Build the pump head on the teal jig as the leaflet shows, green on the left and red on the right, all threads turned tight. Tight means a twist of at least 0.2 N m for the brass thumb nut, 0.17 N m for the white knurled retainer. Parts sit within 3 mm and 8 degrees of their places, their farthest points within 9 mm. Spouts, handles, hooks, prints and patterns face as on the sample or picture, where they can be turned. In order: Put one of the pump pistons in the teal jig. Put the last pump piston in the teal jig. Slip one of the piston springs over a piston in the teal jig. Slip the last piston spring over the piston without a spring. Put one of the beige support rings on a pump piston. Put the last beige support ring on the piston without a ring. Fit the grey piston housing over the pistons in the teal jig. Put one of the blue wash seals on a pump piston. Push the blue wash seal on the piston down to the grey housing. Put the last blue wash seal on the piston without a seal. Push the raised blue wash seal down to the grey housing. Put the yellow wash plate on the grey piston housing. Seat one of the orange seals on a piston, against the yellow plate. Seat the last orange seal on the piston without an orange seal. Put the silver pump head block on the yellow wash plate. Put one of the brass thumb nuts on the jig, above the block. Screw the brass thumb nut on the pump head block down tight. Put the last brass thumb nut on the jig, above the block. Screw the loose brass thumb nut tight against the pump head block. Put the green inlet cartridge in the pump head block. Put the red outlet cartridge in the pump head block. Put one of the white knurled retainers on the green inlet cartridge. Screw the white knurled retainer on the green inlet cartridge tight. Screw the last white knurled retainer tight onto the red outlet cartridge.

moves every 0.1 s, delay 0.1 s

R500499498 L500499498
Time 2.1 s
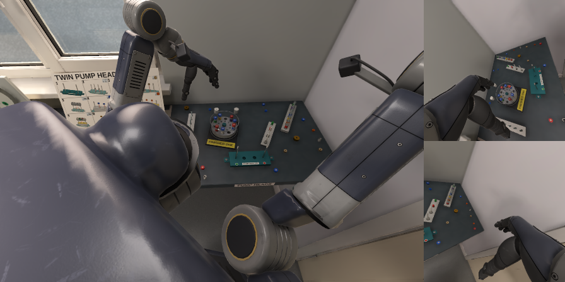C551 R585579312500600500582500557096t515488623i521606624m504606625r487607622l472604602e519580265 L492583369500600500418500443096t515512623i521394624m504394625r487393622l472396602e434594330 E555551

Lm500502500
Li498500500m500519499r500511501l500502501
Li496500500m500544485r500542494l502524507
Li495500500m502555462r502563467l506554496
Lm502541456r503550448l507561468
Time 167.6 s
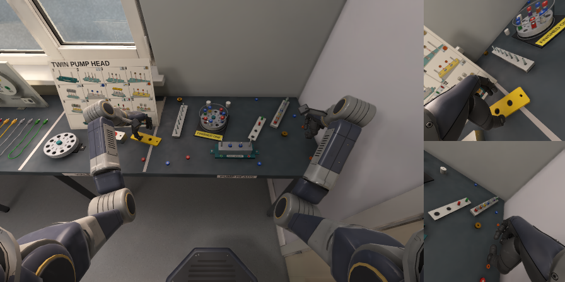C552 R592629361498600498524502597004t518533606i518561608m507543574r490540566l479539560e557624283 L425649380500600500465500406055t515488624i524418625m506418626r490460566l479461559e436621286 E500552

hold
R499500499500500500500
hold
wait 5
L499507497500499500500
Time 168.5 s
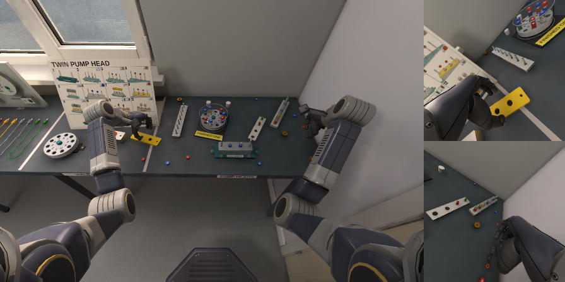C552 R591629361499600498524502597004t518533606i518561608m507543574r490540566l479539560e557624283 L425649380500600500465500406055t515488624i524418625m506418626r490460566l479461559e436621286 E500552

L499515495
L500517496
L500514498
L500508499
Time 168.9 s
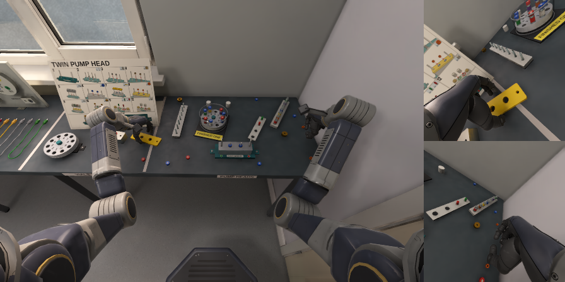C552 R592629361499600498524502597004t518533606i518561608m507543574r490540566l479539560e557624283 L425655379500600500466500406055t515488624i524418625m506418626r490460566l479461559e436622284 E500552

L500502499
hold
L500501499500499500500t500495500i500504500m500504500
Lt500494500i500505500m500505500
L500501498500500500500i500505500m500505500
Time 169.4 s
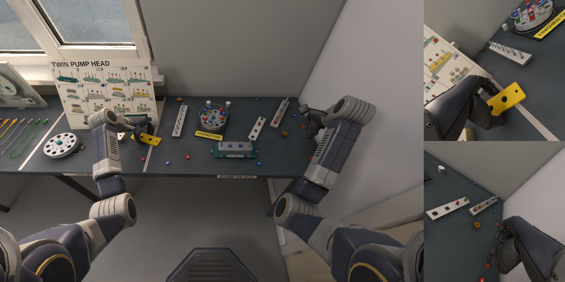C552 R591629361499600498524502597004t518533606i518561608m507543574r490540566l479539560e557624283 L425656379500600500467500406051t515486624i524420625m506419625r490460566l479461559e437623284 E500552

R500499499 Lt500496500i500505500m500505500
Lt500496500i500505500m500505500
Li500505500m500505500
Lt500501500i499500500m500505500
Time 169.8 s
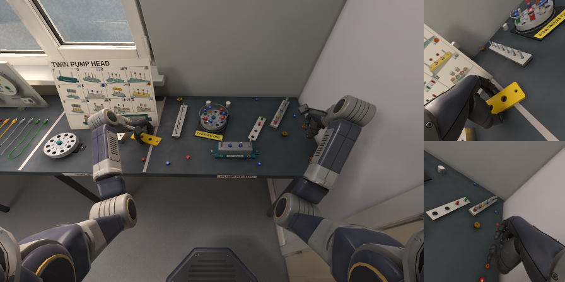C552 R592629361499600498524502597004t518533606i518561608m507543574r490540566l479539560e557624284 L425656379500600501467501406042t515482625i524426626m506425625r490460566l479461559e437623284 E500552

Lt500497500i499501500m500501500r500500499
L500501499t501492499i499503499m500502499r500500497l500500498
Lt501490498i500504499l501500497
L500499499t501489498i500505499m500503499r500500497
L500490499t500491499r500500497l501499497
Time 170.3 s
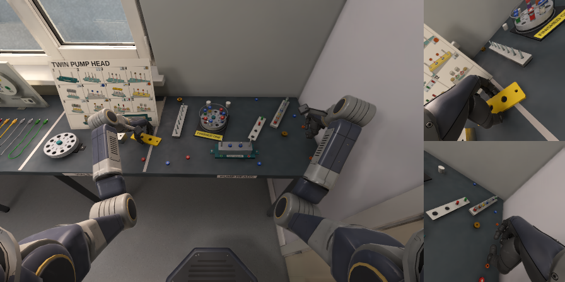C552 R592629361499600498524502597004t518533606i518561608m507543574r490540566l479539560e557624284 L425656379500600500467500406040t515481624i524426625m506426625r490460563l479461557e437623284 E500552

L502479499m500504499r500500497
L508470498r500500497l500500498
L515468497500499500500r500500497l500500498
L524473495500497500500
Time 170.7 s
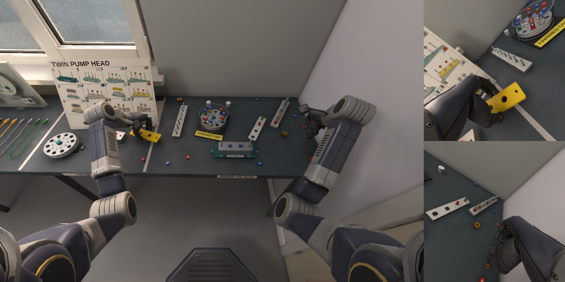C552 R592629361499600498524502597004t518533606i518561608m507543574r490540566l479539560e557624283 L428645378500600500467500405040t515481624i524426625m507426625r490460560l479460554e437622285 E500552

L533481493500496500500r500499497l500499498
L542487492500496500500
L547489491500496500500
L551489490499496500500r499499499l500499499
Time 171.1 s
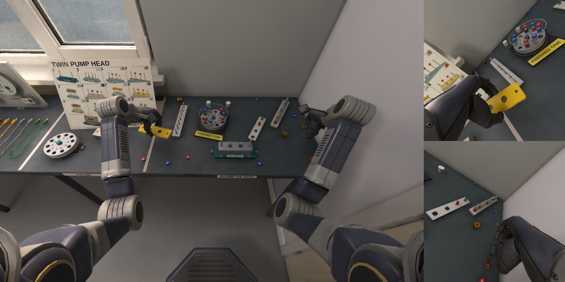C552 R592629360499600498524502597004t518533606i518561608m507543574r490540566l479539560e557624283 L443639375500600501473501404040t515481624i524426625m507426625r490459557l479459552e441623284 E500552

L552489490500495500500
L553489489500495500500
L553489489500496500500r500498499
L552488490500496500500
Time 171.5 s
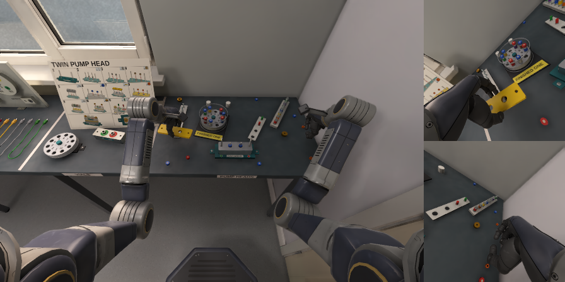C552 R592629361499600498524502597004t518533606i518561608m507543574r490540566l479539560e557624283 L466634371500600500479500402040t515481624i524426625m507426625r490458556l478458551e448625281 E500552

L552489490500495500500
L552489490500495500500
L552489489499495500500
L552488490500495500500
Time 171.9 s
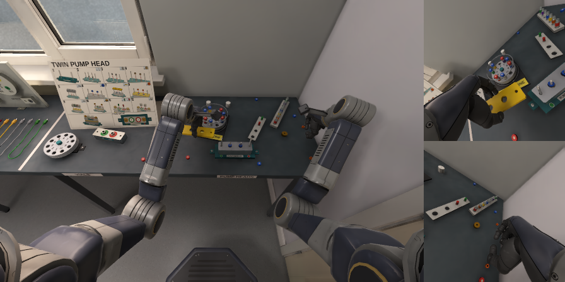C552 R591629361499600498524502597004t518533606i518561608m507543574r490540566l479539560e557624283 L491629366500600500487500401040t515481624i524426625m507426625r490457556l478458551e458623284 E500552

L552489490500495500500
L552489489500495500500
L551490490500495500500
L545495491500496500500
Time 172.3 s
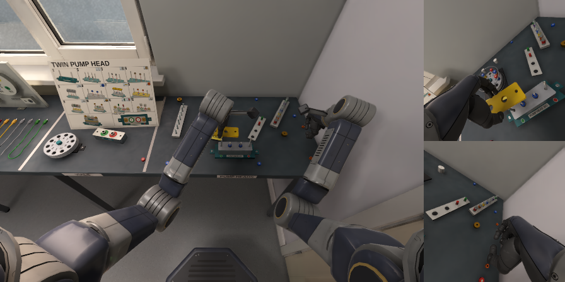C552 R591629361499600498524502597004t518533606i518561608m507543574r490540566l479539560e556624283 L515625362499600500495500400040t515481624i524426625m507426625r490457556l478458551e469617288 E500552

L537502492501497499500
L522509495501498499500
L508512497
L500509498
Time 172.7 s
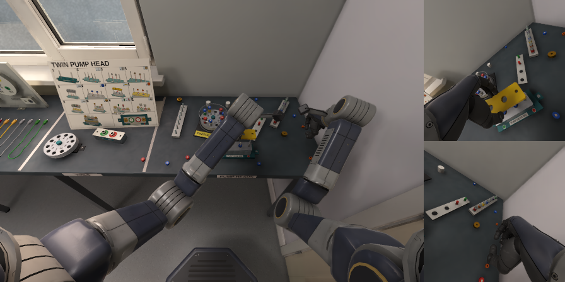C552 R591629361499600498524502597004t518533606i518561608m507543574r490540566l479539560e556624283 L525627360500600500499500400040t515481624i524426625m507426625r490457556l478458551e474615288 E500552

hold
L498499499500500500500
hold
hold
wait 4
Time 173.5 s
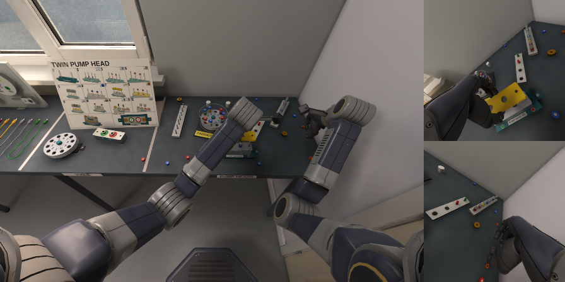C552 R591629361499600498524502597004t518533606i518561608m507543574r490540566l479539560e556624283 L525629360500600500498500400040t515481624i524426625m507426625r490457556l478458551e473616287 E500552

hold
hold
hold
Lt502491499i500504500
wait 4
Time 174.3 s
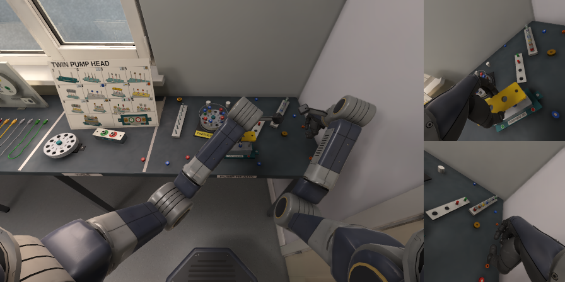C552 R591629361499600498524502597004t518533606i518561608m507543574r490540566l479539560e556624283 L525629360500600500498500400040t516481625i524426626m507426625r490457556l478458551e473616287 E500552

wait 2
L497503500499500499500
L496507500
L497508499499500499500t499492498m499504499
L499508499
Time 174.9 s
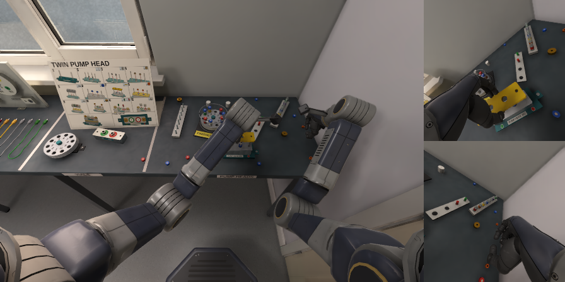C552 R591629361499600498524502597004t518533606i518561608m507543574r490540566l479539560e556624283 L525631360501600499498499400040t516481625i524426626m507426625r490457556l478458551e473616287 E500552

L499508499
L499510499
L499512499
L498514499
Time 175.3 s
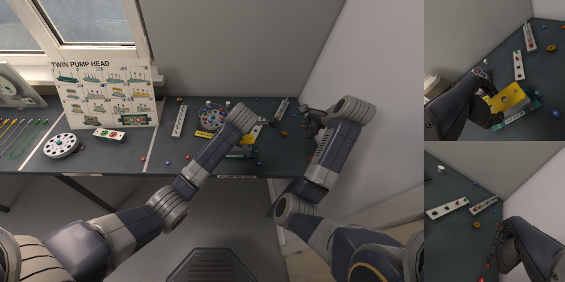C552 R591629361499600498524502597004t518533606i518561608m507543574r490540566l479539560e556624283 L525636360501600499498499400040t515481624i524426626m506426625r490457556l478458551e472618285 E500552

L498516499
L499516499
L498515499
L498512499
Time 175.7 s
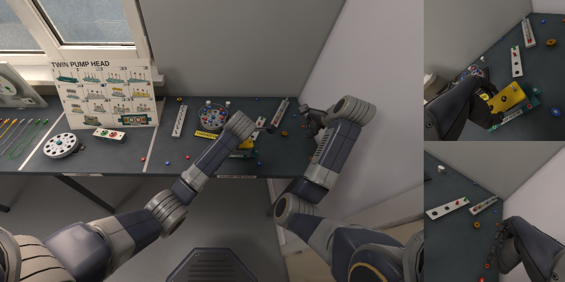C552 R591629361499600498524502597004t518533606i518561608m507543574r490540566l479539560e556624283 L525643360501600499498499400040t515481624i524426626m506426625r490457556l478458551e470620283 E500552

L499507499
hold
hold
L498501499
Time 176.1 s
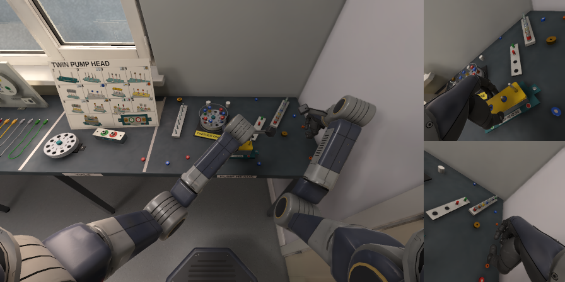C552 R591629361499600498524502597004t518533606i518561608m507543574r490540566l479539560e556624284 L525644361501600499498499400040t515482624i524427626m506427625r490457556l478458551e470620283 E500552

L499499499
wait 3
Lt500492499m500502500
Lt500497500i500502500m500501500
Lt500501500i500499500m500499500
Lt500502500i500498500m500498500
Lt500503500i500497500m500497500
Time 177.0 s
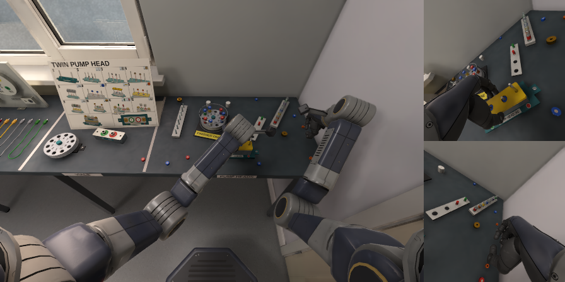C552 R591629361499600498524502597004t518533606i518561608m507543574r490540566l479539560e556624283 L525644360501600499498499400042t515483624i524426626m506426625r490457556l478458551e470620283 E500552

Lt500504500i500496500m500496500
Lt500505500i500493500m500495500r500502504l500501501
Lt500503500m500496500l501502505
Lm500497500r500502507l500501504
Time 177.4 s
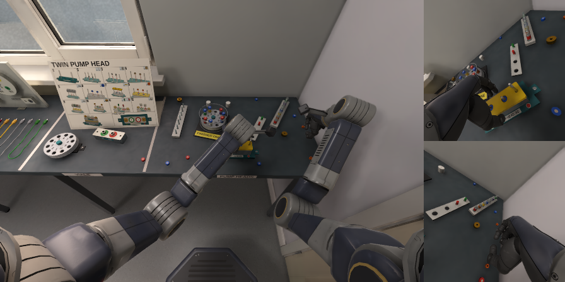C552 R591629361499600498524502597004t518533606i518561608m507543574r490540566l479539560e556624283 L525644360501600499498499400054t515488624i524419626m506420625r490459559l478460553e470620283 E500552

Li499500499l500501503
Lr500500504l500500502
L499497499r500500502
L499494499501500500500r500500502l501500502
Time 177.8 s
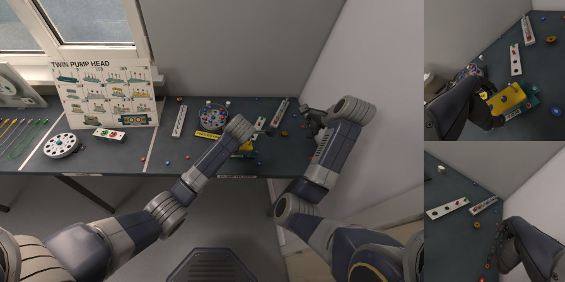C552 R591629361499600498524502597004t518533606i518561608m507543574r490540566l479539560e556624283 L525644360501600499498499400055t515488624i523419625m506419625r490459564l478460557e470620283 E500552

L500492499501500501500
L500492499501500501500l500500502
Lr500500501
L499498499
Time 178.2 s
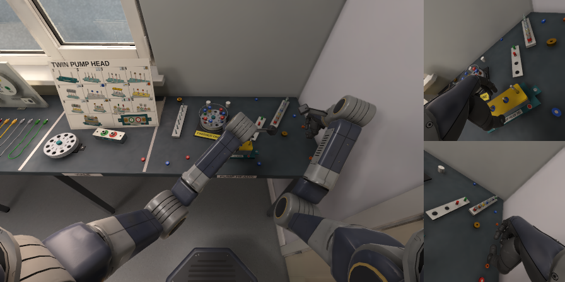C552 R591629361499600498524502597004t518533606i518561608m507543574r490540566l479539560e556624283 L525641360500600500498500400055t515488624i523419625m506419625r490459566l478460559e471620283 E500552

Lt500497500i500502500m501502500
Lt500489500i500511500m501510500l501501501
Lt500488500i500512500m500511500
Lt500489500i500511500m500512500
Lt500491500i500510500m500511500
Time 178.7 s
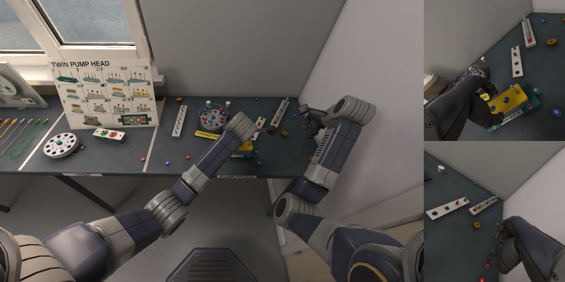C552 R591629361499600498524502597004t518533606i518561608m507543574r490540566l479539560e556624283 L525641360500600500498500400034t515478624i523429625m506428625r490459566l479461560e471620283 E500552

Lt500491500i500508500m500504500
Lt500498500i500504500m500505500
Lt500497500i500502500
Lm500501500
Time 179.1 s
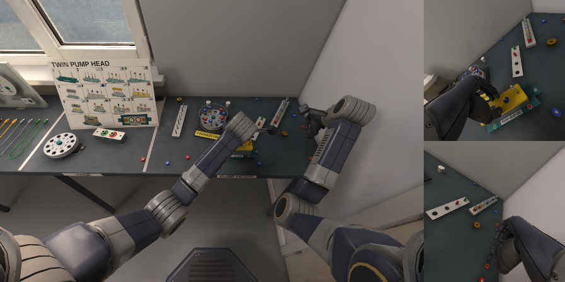C552 R591629361499600498524502597004t518533606i518561608m507543574r490540566l479539560e556624283 L525641360500600500498500400019t515470624i523437625m506436625r490459566l479461560e471620283 E500552

Lt501488497i499505499m500505498r500500498l500499498
Lt500499500i500499500m500501500r500501500l500499500
Lt501492498i500504499m500505499r500500499l500500499
Lt499504501i501499501m500499501r500500501l500500501
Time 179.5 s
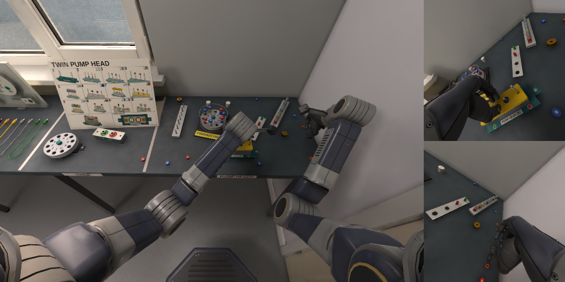C552 R591629361499600498524502597004t518533606i518561608m507543574r490540566l479539560e556624283 L525641360500600500498500400010t516465623i523439625m507440624r490460566l479461559e471620283 E500552

L499501499t500497500i500502500m500501500r500500499l500501500
L499504499t499505502i500498501m500497501r500500501l500500501
L499506499
L499506499
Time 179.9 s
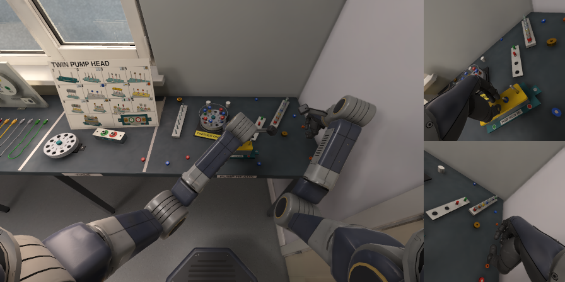C552 R591629361499600498524502597004t518533606i518561608m507543574r490540566l479539560e556624283 L525642361500600500498500400010t515465624i523440625m507440625r490460566l478461560e470620283 E500552

L499508498t500503500
L499510498t500504500i501498500
hold
L499510498t500504501
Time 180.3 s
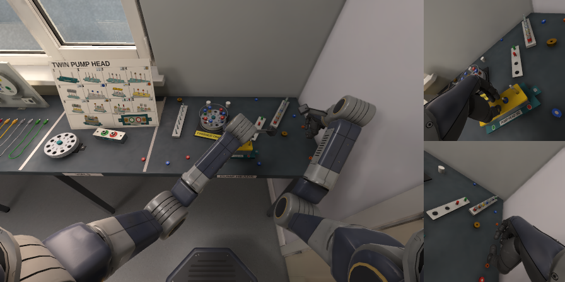C552 R592629361499600498524502597004t518533606i518561608m507543574r490540566l479539560e557624284 L525643361501600501498501400012t515466623i524440625m506439625r490460566l478461560e471620284 E500552

Lt500505501i500497501
Lt501499500i499500500m500501500r500500499l501500499
Rt500497500i499503500 Lt501493499i499502500m500503499r500500497l501500497
R501502499500503500500t500495500i499504500 L498503497t502494499
R504505497500506500500 L497494498t502495499r500500497l500500497
R507508494500510500500 L495481498t500505502i501498501m500497502r500500502l500500502
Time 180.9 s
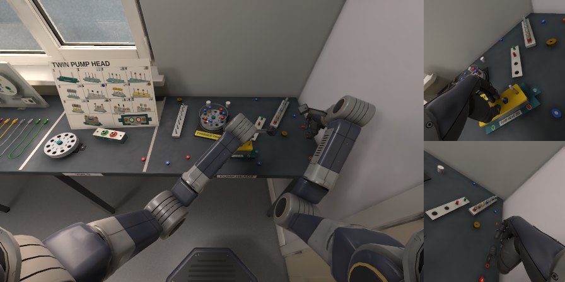C552 R592630361499600498526502597008t518530606i518564608m507543574r490540566l479539560e556624284 L525643361501600501498501400006t515462623i523440625m506441624r490460564l479461557e471620284 E500552

R509511491501513499500 L491469497m500497502r500500502l500500502
R508512490501513499500 L486472495500501500500
R504506494500508500500 L489486497m500499500r500500501l500500501
Lt500501500
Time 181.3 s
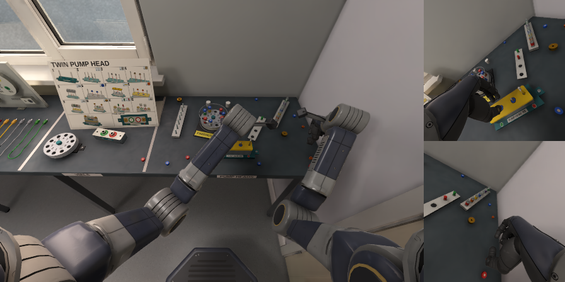C552 R596635357499600499543502590011t518528606i517565608m507543574r490540566l479539560e555626279 L521632360500600500498500400013t515467625i524439626m506439626r490460565l479461559e470619285 E500552

L500500500
hold
hold
L499499498
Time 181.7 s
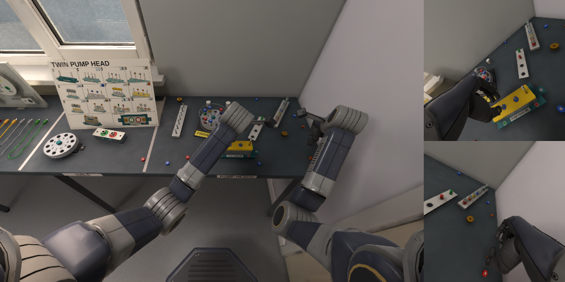C552 R596635357499600498544502590011t518528606i517565608m507543574r490540566l479539560e555626279 L521632360500600500498500400014t515467625i524439626m506438626r490460566l479461559e470619285 E500552

hold
R499498499 L499498499
R500491499500501500500 L498490499
R501486498500503500500 L496482499
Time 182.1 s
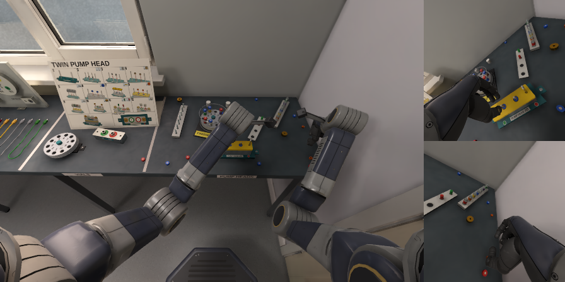C552 R596635357499600498544502590011t518528606i517565608m507543574r490540566l479539560e555626279 L521632360500600500498500400014t515468625i524439626m506438626r490460566l479461559e470619285 E500552

R503493496500507500500 L486479498
R505505494500511499500 L475482496
R507513492501515499500 L464490494
R508516492501517499500 L457497493
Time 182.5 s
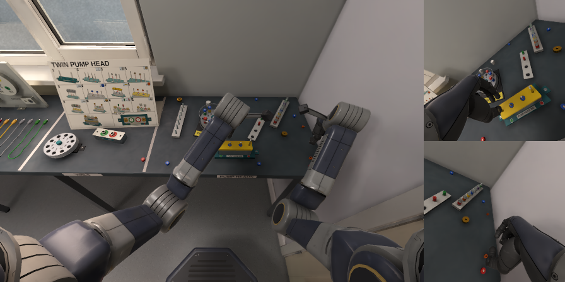C552 R598634356499600499555502583011t518528606i517565608m507543574r490540566l479539560e554627278 L513624359500600500497500400014t515468625i524439626m506438626r490460566l479461559e467619285 E500552

R509516492500517499500 L452500493500499500500
R508517492500517499500 L450501493
R508517492500517499500 L449502492
R509517492500517499500 L449502492
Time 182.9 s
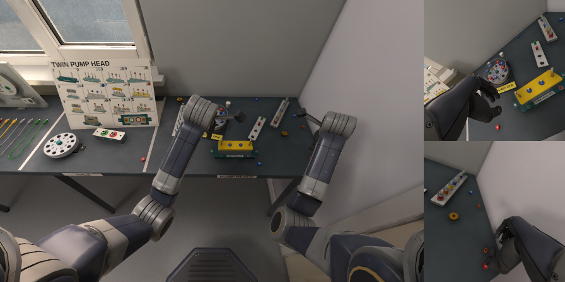C552 R602641353500600499575501566011t518528606i517565608m507543574r490540566l479539560e552629274 L493624356500600500498500400014t515468625i524439626m506438626r490460566l479461559e459625280 E500552

R508516493501515499500 L449501492
R506516494500512500500 L449501492500499500500
R503515496500507500500 L449502492
R501513498500503500500 L450502493
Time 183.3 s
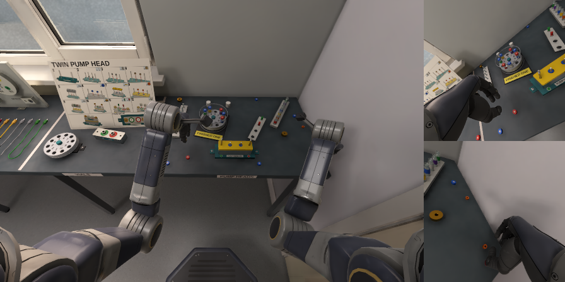C552 R605649350500600500587500549011t518528606i517565608m507543574r490540566l479539560e552630272 L471625353500600500499500400014t515468625i524439626m506438626r490460566l479461559e452629274 E500552

R500507498 L455501493
R500502499 L462500494
L472501496
L481501497500499500500
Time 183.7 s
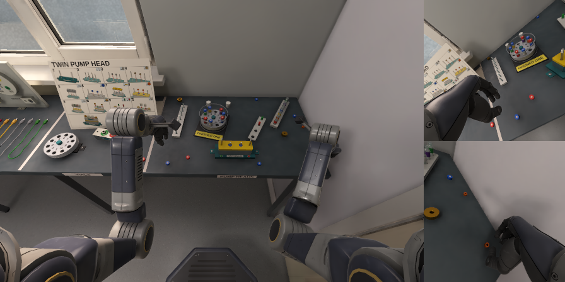C552 R606652350500600500588500548011t518528606i517565608m507543574r490540566l479539560e552630271 L452626350500600500499500400014t515468625i524439626m506438626r490460566l479461559e448630271 E500552

L491500498
hold
L500499499
hold
hold
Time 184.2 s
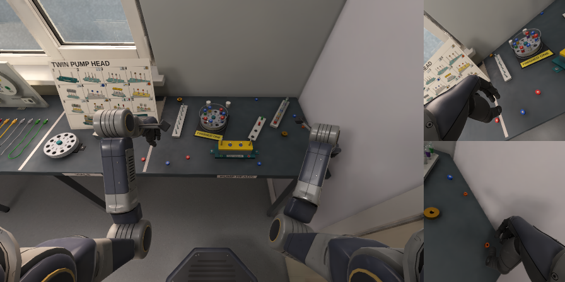C552 R606652350500600500587500548011t518528606i517565608m507543574r490540566l479539560e552630271 L449626350500600500500500400014t515468625i524439626m506438626r490460566l479461559e448630271 E500552

hold
hold
L501500499
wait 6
R500505499
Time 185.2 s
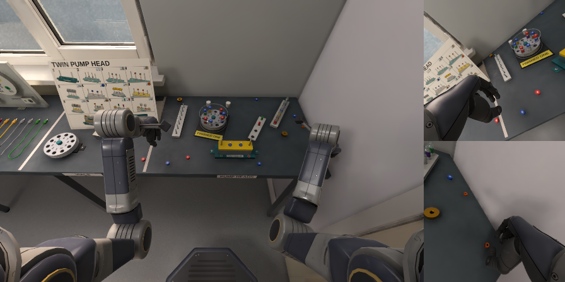C552 R606652350500600500587500548011t518528606i517565608m507543574r490540566l479539560e552630271 L449626350500600500500500400014t515468625i524439626m506438626r490460566l479461559e448630271 E500552

R500511499
R500514499
R500514500
R500513499
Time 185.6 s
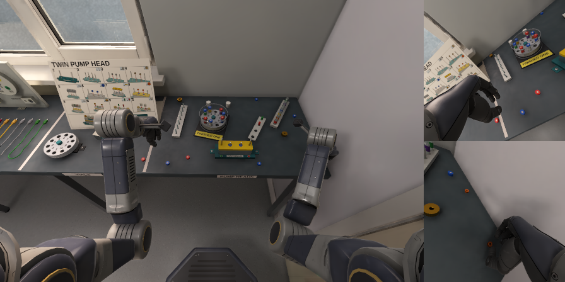C552 R606657350500600500587500548011t518528606i517565608m507543574r490540566l479539560e552631269 L449626350500600500500500400014t515468625i524439626m506438626r490460566l479461559e448630271 E500552

R500510499
R500505499
hold
hold
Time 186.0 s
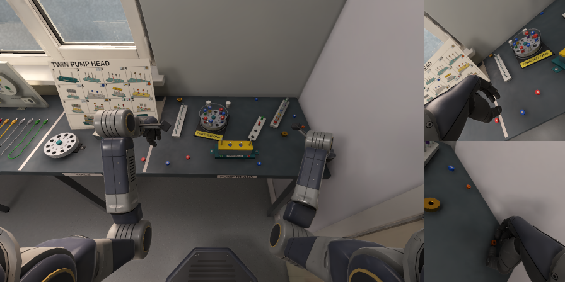C552 R606660350500600500588500548011t518528606i517565608m507543574r490540566l479539560e552631268 L449626350500600500500500400014t515468625i524439626m506438626r490460566l479461559e448630271 E500552

Rt500505500i501495500
hold
Ri501495500
Rt500502500i500495500
Ri500495500
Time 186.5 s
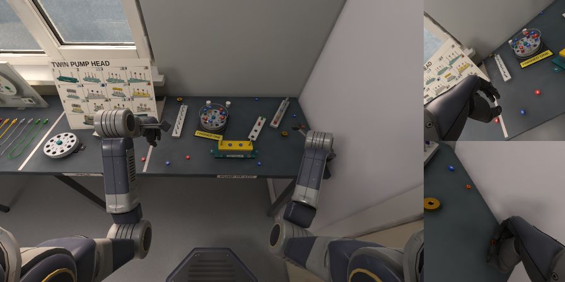C552 R606660350500600500587500548004t518533606i518560608m507543574r490540566l479539560e552631268 L449626350500600500500500400014t515468625i524439626m506438626r490460566l479461559e448630271 E500552

Rt500502500i500495500
Rt500503500i501495500
Rt500500499i500499499
Rt501503498i501497498m500500497r500500497l500500498
